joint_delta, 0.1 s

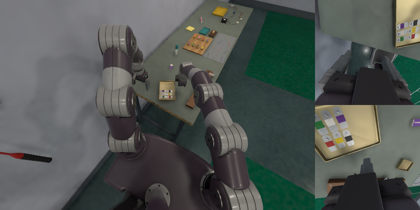R joints -33 67 11 40 -5 45 -75, 594 141 57, 27 10 -96, 90 34 29, 0. L joints 26 24 24 95 0 38 -26, 418 362 118, 0 0 -100, 0 -100 0, 94. Torso joints 685. Camera 3 32 745, 45 23 -86, 45 -89 0

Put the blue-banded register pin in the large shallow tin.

R545497509498492446493500
